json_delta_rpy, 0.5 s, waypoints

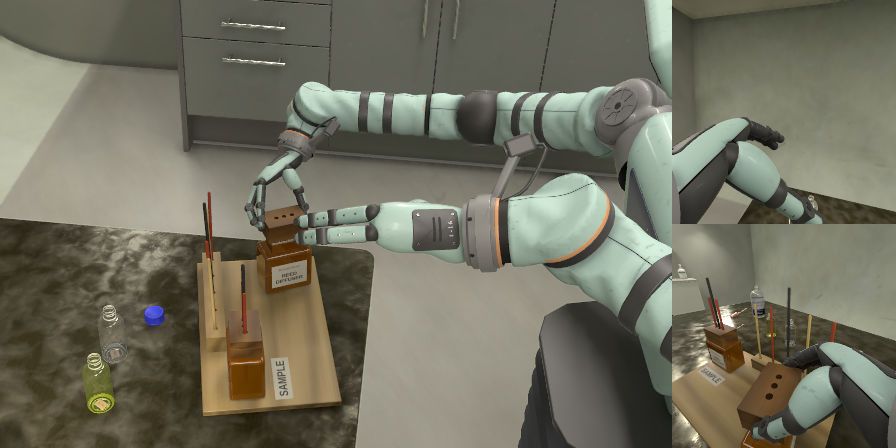R 572 -333 888, -28 63 -72, 91 40 0, 62, tips 12 2 105, 20 78 107, 5 76 105. L 459 244 1310, 62 -57 -54, -77 -54 -33, 81, tips 13 10 103, 18 -89 104, 3 -89 105. Camera 451 961 1843, 2 -80 -60, -100 -5 3

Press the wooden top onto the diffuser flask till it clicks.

{"right": {"position": {"x": 0.0, "y": 0.9, "z": -4.1}, "rotation": {"roll": 0.1, "pitch": 0.3, "yaw": -0.8}, "grip": 0.59, "thumb": {"thumb_x": 2.8, "thumb_y": 42.0, "thumb_z": -8.0}, "index": {"index_x": -0.8, "index_y": -16.0, "index_z": 0.9}, "middle": {"middle_x": -0.7, "middle_y": -26.1, "middle_z": -6.0}}, "left": {"position": {"x": 0.2, "y": -0.1, "z": -0.1}}}
